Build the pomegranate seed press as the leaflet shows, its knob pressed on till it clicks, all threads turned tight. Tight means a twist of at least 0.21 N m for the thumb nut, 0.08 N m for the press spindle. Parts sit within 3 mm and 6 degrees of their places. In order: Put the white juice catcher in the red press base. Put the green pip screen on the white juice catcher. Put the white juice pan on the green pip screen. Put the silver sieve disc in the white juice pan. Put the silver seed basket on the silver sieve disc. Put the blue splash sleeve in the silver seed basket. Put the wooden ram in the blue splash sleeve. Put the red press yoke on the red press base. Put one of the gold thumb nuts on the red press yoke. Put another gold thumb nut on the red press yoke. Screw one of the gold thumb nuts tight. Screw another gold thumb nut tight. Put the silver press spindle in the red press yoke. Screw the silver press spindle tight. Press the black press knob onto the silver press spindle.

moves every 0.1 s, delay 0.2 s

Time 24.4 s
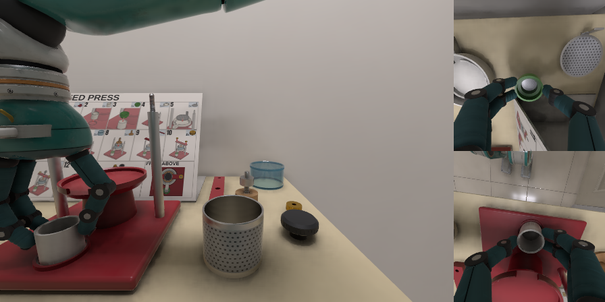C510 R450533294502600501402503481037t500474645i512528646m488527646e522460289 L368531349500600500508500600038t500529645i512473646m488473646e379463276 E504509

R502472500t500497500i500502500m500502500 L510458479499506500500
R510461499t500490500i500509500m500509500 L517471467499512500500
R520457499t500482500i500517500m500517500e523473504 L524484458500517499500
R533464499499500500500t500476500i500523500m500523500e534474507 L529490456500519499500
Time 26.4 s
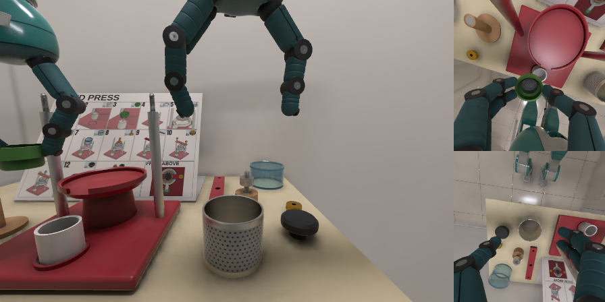C510 R503496292501600500402501481093t500445645i512554647m488554646e578438290 L445508295499600500597501525038t500529645i512473646m488473646e375448264 E504509

L504525500
L500515500500500500500
L499507499
L500502500
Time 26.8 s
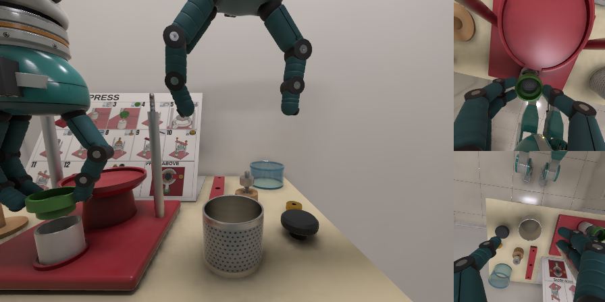C510 R503496292501600500402501481093t500445645i512554647m488554646e578438290 L451522294500600500598500519038t500529645i512473646m488473646e380453274 E504509

hold
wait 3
L499501500501500500500
L499503500502500500500
L499504500
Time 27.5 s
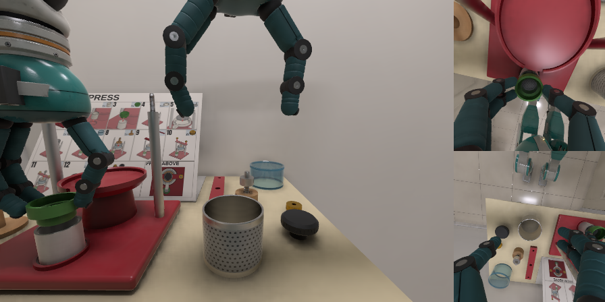C510 R503496292501600500402501481093t500445645i512554647m488554646e578438290 L451523294500600500598500519038t500529645i512473646m488473646e379453274 E504509

L500505501501500500500
L500505501
L500505500
L500506500
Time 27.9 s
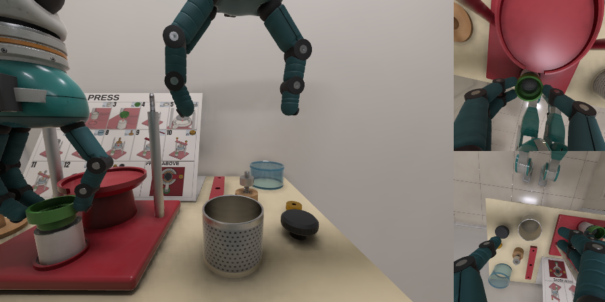C510 R503496292501600500402501481093t500445645i512554647m488554646e578438290 L451524295500600502598500519038t500529645i512473646m488473646e379454274 E504509

L500506500
L500505500
L500505500
L500504500
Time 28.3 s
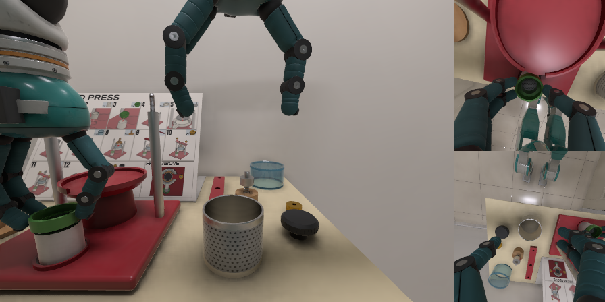C510 R503496292501600500402501481093t500445645i512554647m488554646e578438290 L451527295500600502598500519038t500529645i512473646m488473646e379455274 E504509

L500500500
hold
hold
hold
hold
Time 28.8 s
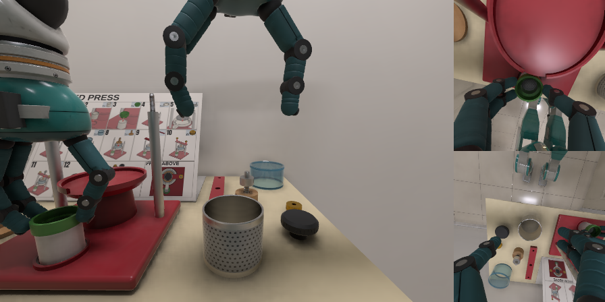C510 R503496292501600500402501481093t500445645i512554647m488554646e578438290 L451528295500600502598500519040t500530645i512472646m488473646e379455275 E504509

hold
L500501500t500490498i500508498m500507499
Lt500496499i500504499m500503499
Lt500501500i500499500m500499500
L500499500t500502500i500498500m500498500
L500489500t500503500i500497500m500497500
L497478500t500501500i500499500m500499500
L487471499500497500500t500503500i500497500m500497500
L476469499500494500500t500511500i500489500m500488500
L467471499500493500500t500519500i500480500m500480500
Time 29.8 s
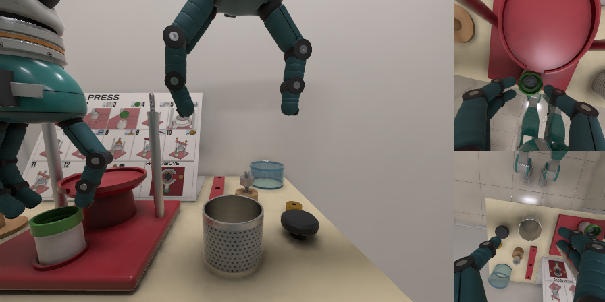C510 R503496292501600500402501481093t500445645i512554647m488554646e578438290 L449521295500600502598500520044t500532645i512470646m488471646e379454273 E504509

L462476499499492500500t500524500i500475500m500475500
L458486501499491500500t500525500i500473500m500475500
L456494503499490500500t500521500i500481500m500478500
L455502504499490500500i500486500
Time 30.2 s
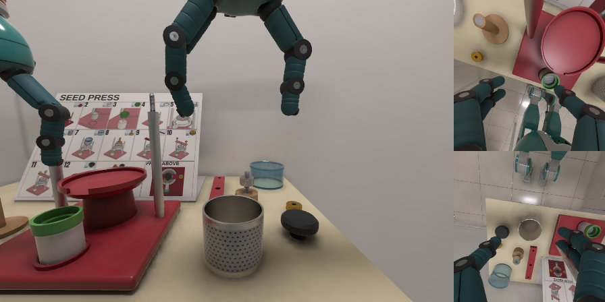C510 R503496292501600500402501481093t500445645i512554647m488554646e578438290 L432509294500600502594499533097t500558646i512444647m488444647e369449252 E504509

L456508506500490501500t500506500
L456510508500490501500m500498500
L457510509500490500500
L457511511500490500500e498502485
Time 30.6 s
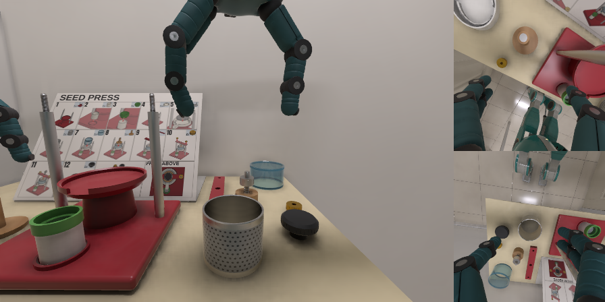C510 R503496292501600500402501481093t500445645i512554647m488554646e578438290 L412512297500600501588499547124t500571646i512430647m488430647e366449237 E504509

L457511514500489501500e498503492
L458511516500489501500
L459512517500490500500
L461515519500491500500
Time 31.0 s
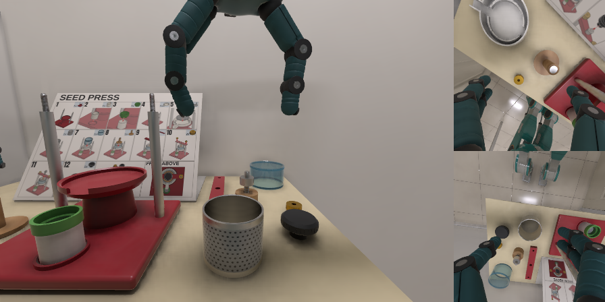C510 R503496292501600500402501481093t500445645i512554647m488554646e578438290 L395516302500600501581500559124t500571646i512429647m488430647e365449233 E504509

L463516520500491501500
L465517521500491501500
L467517520500491501500
L475513516500493501500
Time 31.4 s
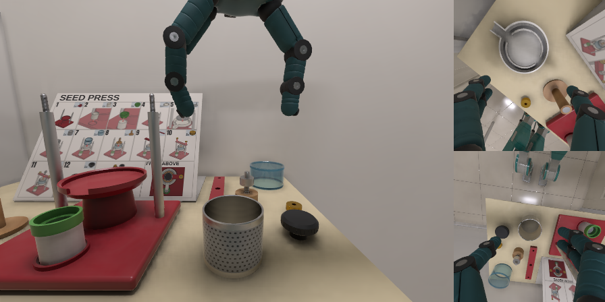C510 R503496292501600500402501481093t500445645i512554647m488554646e578438290 L376523311500600500570500571124t500571646i512429647m488430647e365450238 E504509

L484508511501496501500
L492504505
L497502502500499500500
L499501501
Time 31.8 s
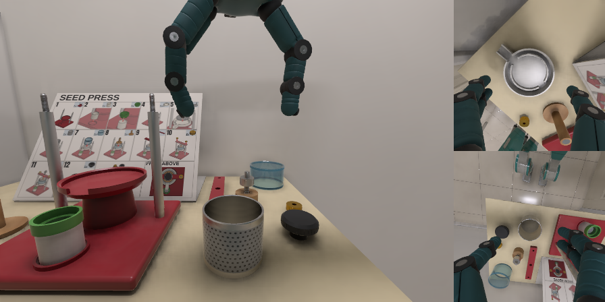C510 R503496292501600500402501481093t500445645i512554647m488554646e578438290 L368528316500600500565500576124t500571646i512429647m488430647e366451243 E504509

hold
hold
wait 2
L499516500t500499500m500501500
L498530501501500500500t500493501i500504501m500505501
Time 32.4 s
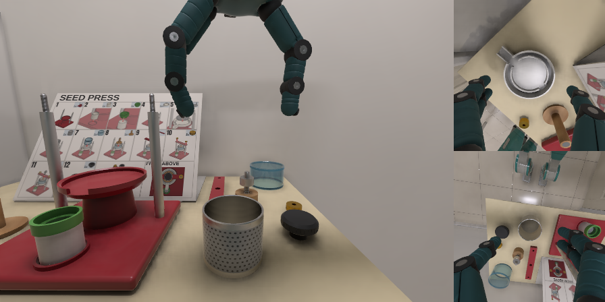C510 R503496292501600500402501481093t500445645i512554647m488554646e578438290 L368528317500600500564500577124t500571646i512429647m488430647e366452244 E504509

L499529501t500499500i500501500m500501500
L500520500t500495501i500504501m500504501
L500510500t500500499i500501499m500502499
L500504500t500491499i500509499m500510499
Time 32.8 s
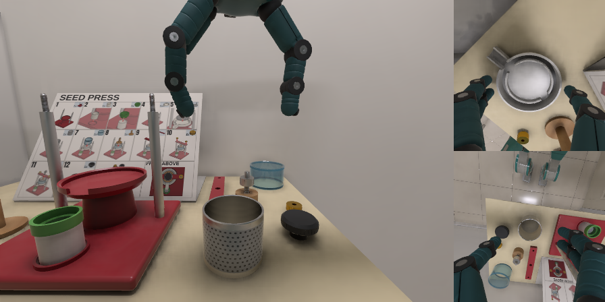C510 R503496292501600500402501481093t500445645i512554647m488554646e578438290 L367538317500600500564500577118t500568646i512432648m488433647e366453246 E504509

Lt500492499i500509499m500509499
L500501500i500508499m500504499
Lt500501501i500500501m500502501
Lt500494503i500504502m500507502
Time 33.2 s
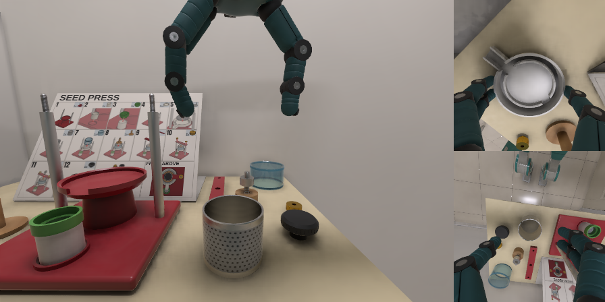C510 R503496292501600500402501481093t500445645i512554647m488554646e578438290 L367540317500600501564500577107t500563645i512439647m488439646e366454247 E504509

Lt500486503i500510502m500513502
Lt500484502i500512502m500513502
L500498500t500483501i500513501m500515501
L503488500500499500500
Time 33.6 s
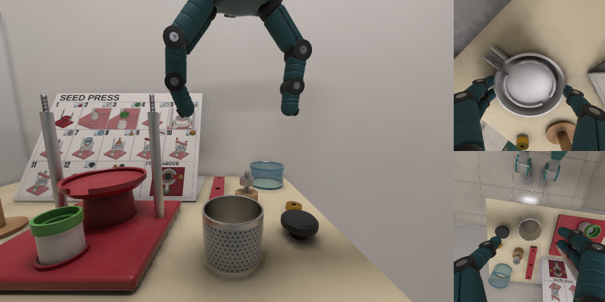C510 R503496292501600500402501481093t500445645i512554647m488554646e578438290 L367540317500600501564499577105t500562647i512440647m488440647e366454247 E504509

L507475500500497500500
L517466501500492500500i500512501
L526462500500487501500
L531461500499485501500
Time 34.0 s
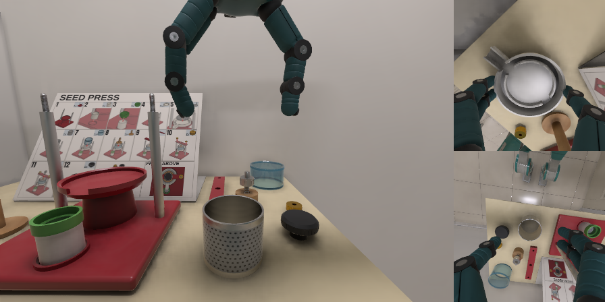C510 R503496292501600500402501481093t500445645i512554647m488554646e578438290 L371531317500600501559499580105t500562646i512440647m488441647e366452244 E504509

L532461501499484500500
L532461501500484500500
L532461501500485500500
L532462501500485500500
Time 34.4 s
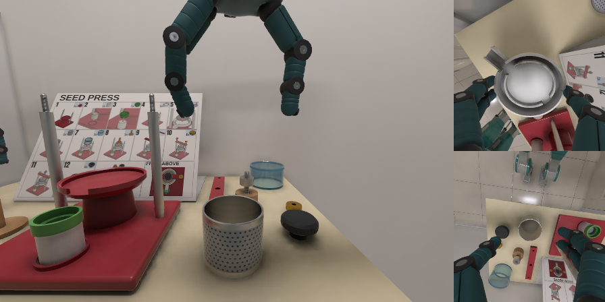C510 R503496292501600500402501481093t500445645i512554647m488554646e578438290 L383516317499600500541500591105t500562646i512440647m488441647e366451244 E504509

L532462501500485500500
L531461501500485500500
L532461501499484499500
L533463501499484499500e510492520
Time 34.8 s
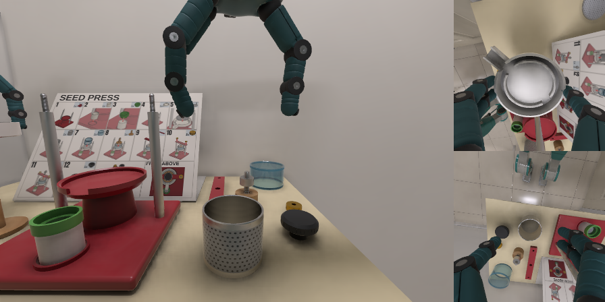C510 R503496292501600500402501481093t500445645i512554647m488554646e578438290 L397498317499600501519499598105t500562646i512440647m488441647e368450248 E504509

L534465501500484500500e511491521
L541469500500480501500e514490525
L546481500500478500500
L548491501500476500500
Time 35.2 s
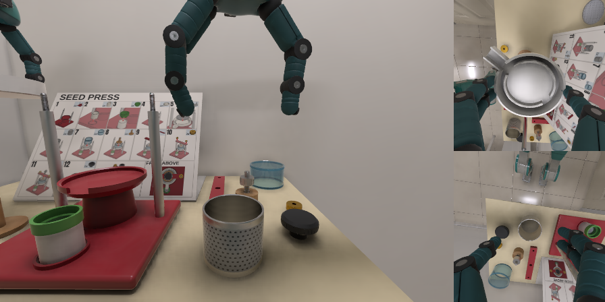C510 R503496292501600500402501481093t500445645i512554647m488554646e578438290 L412482317500600501494499600105t500562646i512440647m488441647e371447256 E504509

L549497501500475500500
L550501500500475500500
L547505500500476500500
L535520500500483499500e514498516
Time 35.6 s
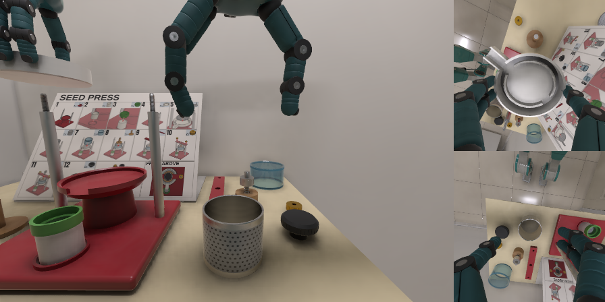C510 R503496292501600500402501481093t500445645i512554647m488554646e578438290 L434479318499600500459500591105t500562646i512440647m488441647e379444269 E504509

L522536499500490499500
L511546499500494499500
L506549499500497499500
L505549499500498500500
